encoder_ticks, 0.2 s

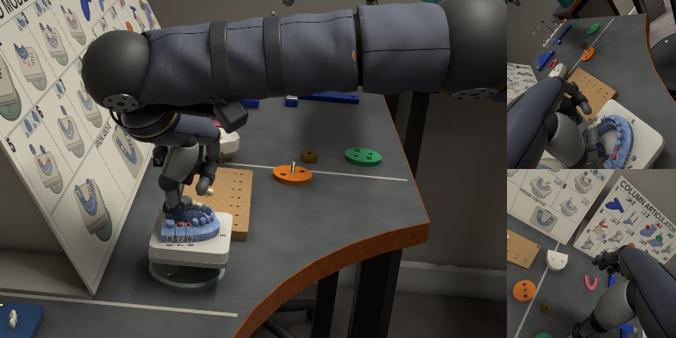R joints 119 11 -79 103 -95 101 -89, 439 50 241, 0 0 -100, 100 0 0, 96, tips 15 -12 123, 21 106 124, 4 106 125, -13 107 122, -28 104 102. L joints -66 131 43 51 162 -96 -113, 542 397 70, -2 -13 -99, 24 96 -13, 11, tips 18 -28 106, 18 -65 108, 6 -44 74, -10 -41 65, -21 -39 59. Torso joints 569. Camera 361 1225 472, 13 -91 -39, -98 -17 9
3404,2178,1145,3223,962,3192,1031,96,15,-12,123,21,106,124,4,106,125,-13,107,122,-28,104,102,1299,3541,2535,2633,3891,956,759,11,18,-28,106,18,-65,108,6,-44,74,-10,-41,65,-21,-39,59,569

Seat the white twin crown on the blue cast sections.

3404,2179,1145,3223,962,3192,1031,96,15,-12,123,21,106,124,4,106,125,-13,107,122,-28,104,102,1338,3544,2537,2700,3889,1008,832,10,18,-29,107,18,-65,108,7,-44,74,-10,-40,66,-21,-39,59,569
